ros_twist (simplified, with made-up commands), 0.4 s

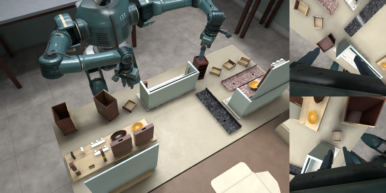R 354 -36 190, 1 1 -100, -75 -66 -1, 32. L 395 412 260, 0 -1 -100, 50 -86 1, 110. Base. Camera 1005 -293 1039, -52 28 -81, 48 88 0

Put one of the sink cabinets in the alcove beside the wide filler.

right_twist: {linear: {x: 0.001, y: -0.212, z: 0.000}, angular: {x: -0.02, y: 0.00, z: 1.49}}
right_gripper: {position: 0.032}
left_twist: {linear: {x: 0.000, y: 0.001, z: 0.001}, angular: {x: 0.00, y: 0.00, z: 0.00}}
left_gripper: {position: 0.110}
cmd_vel: {linear: {x: 0.000, y: 0.000}, angular: {z: 0.000}}
